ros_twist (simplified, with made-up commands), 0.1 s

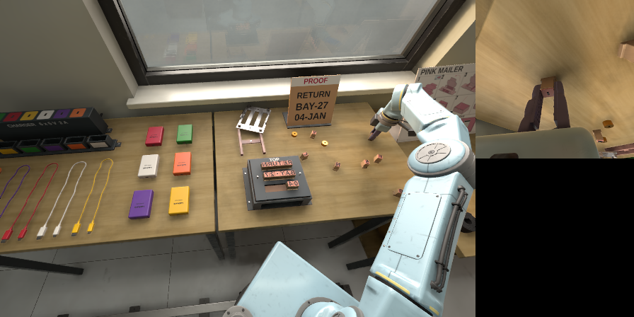R 758 123 26, 0 0 -100, -97 -23 0, 18. Base. Camera -4 229 629, 45 35 -82, 62 -78 0

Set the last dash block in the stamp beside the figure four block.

twist: {linear: {x: -0.014, y: 0.002, z: 0.090}, angular: {x: 0.00, y: 0.00, z: 0.00}}
gripper: {position: 0.012}
cmd_vel: {linear: {x: 0.000, y: 0.000}, angular: {z: 0.00}}
